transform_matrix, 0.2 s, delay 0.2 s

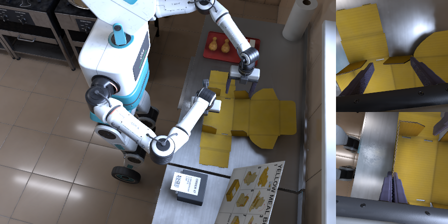R 436 -26 904, -1 26 -96, 100 6 1, 3. L 578 120 920, 0 -5 -100, 100 5 0, 101. Base. Camera 475 -759 2185, -14 47 -87, 97 25 -2
right matrix: -0.065 0.998 -0.007 0.436 0.963 0.064 0.263 -0.026 0.263 0.010 -0.965 0.904; gripper: 0.003
left matrix: -0.053 0.999 0.004 0.578 0.997 0.053 -0.047 0.120 -0.047 0.002 -0.999 0.920; gripper: 0.101
base: 0.000 0.000 0.000

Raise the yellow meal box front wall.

right matrix: -0.031 0.999 -0.013 0.436 0.967 0.033 0.254 -0.027 0.254 -0.005 -0.967 0.891; gripper: 0.000
left matrix: -0.056 0.996 -0.069 0.536 0.997 0.052 -0.050 0.117 -0.046 -0.071 -0.996 0.935; gripper: 0.083
